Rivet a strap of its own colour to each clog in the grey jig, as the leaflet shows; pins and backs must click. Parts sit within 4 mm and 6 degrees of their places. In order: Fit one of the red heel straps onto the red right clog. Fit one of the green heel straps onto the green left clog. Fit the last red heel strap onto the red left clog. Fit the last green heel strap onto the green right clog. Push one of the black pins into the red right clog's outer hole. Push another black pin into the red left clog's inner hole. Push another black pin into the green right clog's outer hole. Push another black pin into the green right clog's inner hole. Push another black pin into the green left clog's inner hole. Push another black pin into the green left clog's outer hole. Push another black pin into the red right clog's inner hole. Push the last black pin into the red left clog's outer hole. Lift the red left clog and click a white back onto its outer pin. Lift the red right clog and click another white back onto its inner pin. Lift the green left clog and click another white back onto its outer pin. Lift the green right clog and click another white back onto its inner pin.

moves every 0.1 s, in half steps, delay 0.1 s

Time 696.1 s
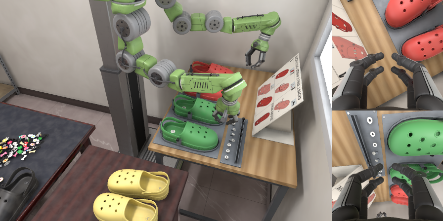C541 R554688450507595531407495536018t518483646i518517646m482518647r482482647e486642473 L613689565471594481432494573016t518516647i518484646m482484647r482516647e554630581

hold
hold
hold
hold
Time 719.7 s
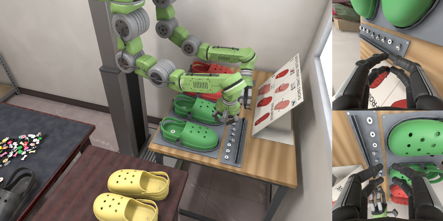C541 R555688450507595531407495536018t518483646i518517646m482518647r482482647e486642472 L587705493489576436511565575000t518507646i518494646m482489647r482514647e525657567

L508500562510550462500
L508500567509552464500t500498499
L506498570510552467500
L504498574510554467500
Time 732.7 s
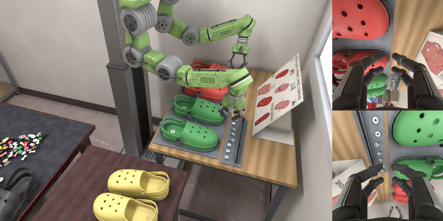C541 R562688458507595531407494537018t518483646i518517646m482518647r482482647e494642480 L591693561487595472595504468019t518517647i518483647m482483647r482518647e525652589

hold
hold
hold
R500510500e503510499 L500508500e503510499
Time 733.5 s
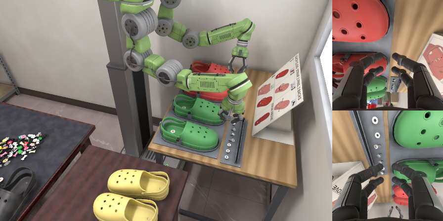C541 R562695458507595531407495537018t518483646i518517646m482518647r482482647e494646480 L591700561487595472595504468019t518517647i518483647m482483647r482518647e525657589

R497524501e503526499 L497524501e500526500
hold
hold
hold
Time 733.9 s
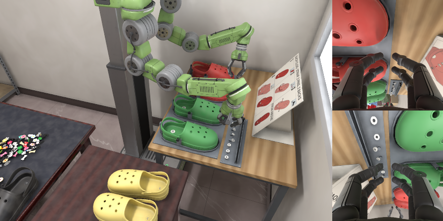C541 R562699458507595531407495537018t518483646i518517646m482518647r482482647e494652480 L591704561487595472595503468019t518517647i518483647m482483647r482518647e525663589

hold
L502502473497486505500t500502500i500498500m500498500r500501500
L506508446494470510500t500503500i500497500m500497500r500502500e509494489
L506512425494458515500
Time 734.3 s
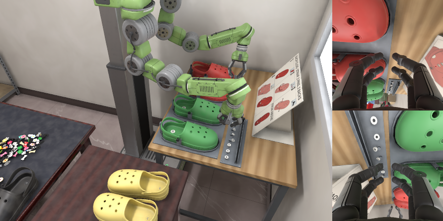C541 R562699458507595531407495537018t518483646i518517646m482518647r482482647e494652480 L592705557486594470596506474020t518518647i518482647m482482647r482518647e526662588

L506512413493450517500r500502500
L504512410491444520500
L503508411489440524500
L500506419487442527500
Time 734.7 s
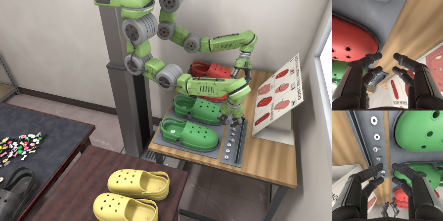C541 R562699458507595531407495537018t518483646i518517646m482518647r482482647e494652480 L593707539487591460598519511024t518520647i518480647m482480647r482520647e528662585

L496504426488442528500
L496502431487442530500
L493502436486446531500
L492500442486448536500
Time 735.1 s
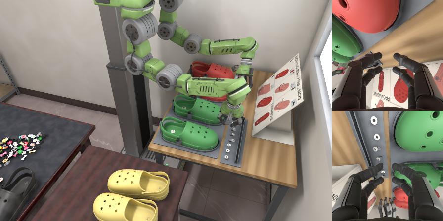C541 R562699458507595531407495537018t518483646i518517646m482518647r482482647e494652480 L593708522487584447579541546025t518520647i518480647m482480647r482520647e528662582

L492500447485448538500
L491498451485448538500
L489498455486452540500
L489498459487454543500
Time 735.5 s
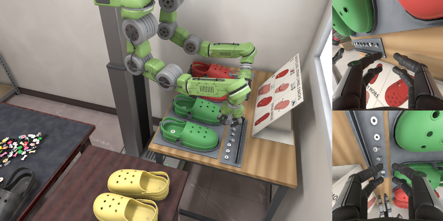C541 R562699458507595531407495537018t518483646i518517646m482518647r482482647e494652480 L592708510488574434542564564025t518520647i518480647m482480647r482520647e528662581

L490498462487456543500
L490498464486458545500
L491498467485460547500
L490500469485462549500
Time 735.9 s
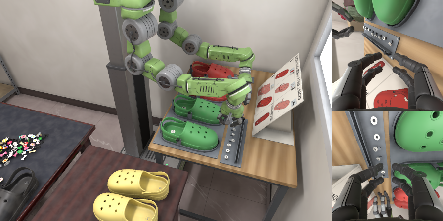C541 R562699458507595531407495537018t518483646i518517646m482518647r482482647e494652480 L590708502488563423497577564025t518520647i518480647m482480647r482520647e527662580

L491498472484464551500
L493498473485466554500
L493500475485470554500
L495500476487472555500
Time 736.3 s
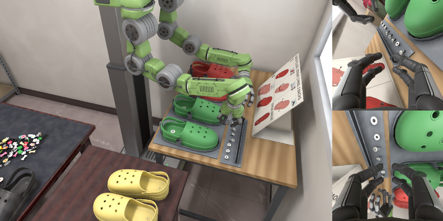C541 R562699458507595531407495537018t518483646i518517646m482518647r482482647e494652480 L589707495487549414452573549025t518520647i518480647m482480647r482520647e527663580

L497500477486474556500
L499500478485478558500
L498502480485480558500
L499502481487482559500
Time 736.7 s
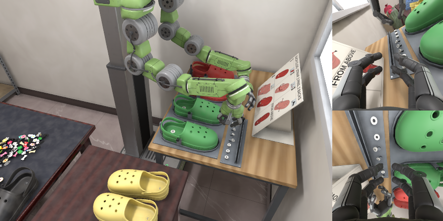C541 R562699458507595531407495537018t518483646i518517646m482518647r482482647e494652480 L588707490485534407418548531025t518520647i518480647m482480647r482520647e530663578

L501502482487486559500
L503500483488488553500
L501502487491490543500
L501502491494494531500e514508492
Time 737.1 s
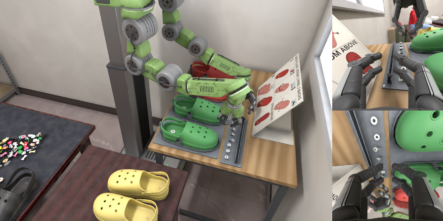C541 R562699458507595531407495537018t518483646i518517646m482518647r482482647e494652480 L589707485484519403402512518025t518520647i518480647m482480647r482520647e535662576

L499500495495498520500e510508494
L498498499498498511500
hold
L497500501500500500500
